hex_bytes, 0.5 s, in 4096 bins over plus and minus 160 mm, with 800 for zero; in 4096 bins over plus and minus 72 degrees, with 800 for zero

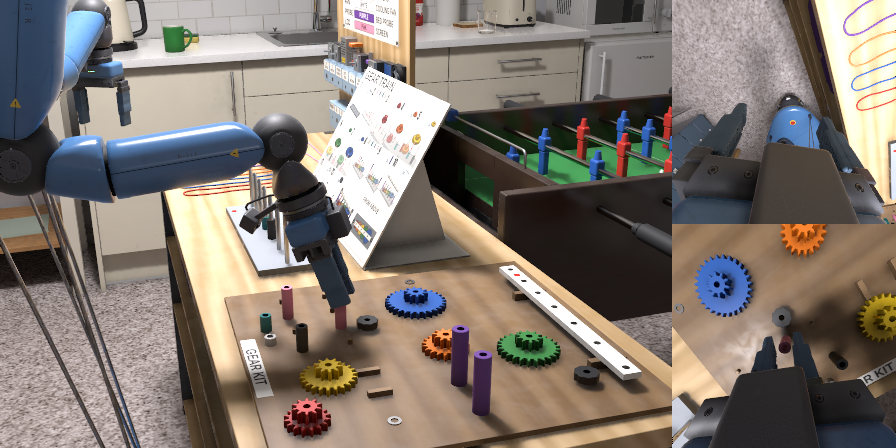R -6 463 1019, 34 94 -6, -17 0 -99, 25. L -516 370 1759, 0 100 0, 95 0 -32, 94. Base. Camera 524, -1 34 94, 100 3 0

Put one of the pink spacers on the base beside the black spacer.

7D47FF878800800800BCB800800800800800800000800800800
